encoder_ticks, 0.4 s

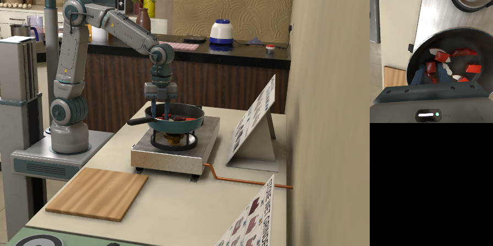R joints 16 4 4 112 0 64 57, 446 -82 176, 0 0 -100, 93 37 0, 33. Torso joints 389. Base. Camera 862 -1668 719, -19 93 -32, 98 22 4
2230,2090,2096,3320,2043,2781,2692,33,389,0,0,2048

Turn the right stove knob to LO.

2229,2083,2096,3305,2043,2803,2691,32,389,0,0,2048
